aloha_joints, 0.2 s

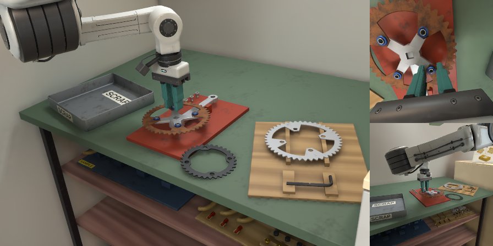R joints -85 72 95 106 -72 -91 -37, 692 194 65, -1 0 -100, -25 97 0, 24. Torso joints 523. Base. Camera 131 -680 575, 49 72 -48, 80 -60 -9
[-1.476, 1.261, 1.659, 1.856, -1.255, -1.583, -0.649, 0.26, 0.523, 0.000, 0.000, 0.000]

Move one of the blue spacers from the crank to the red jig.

[-1.476, 1.260, 1.659, 1.855, -1.254, -1.582, -0.649, 0.00, 0.523, 0.000, 0.000, 0.000]
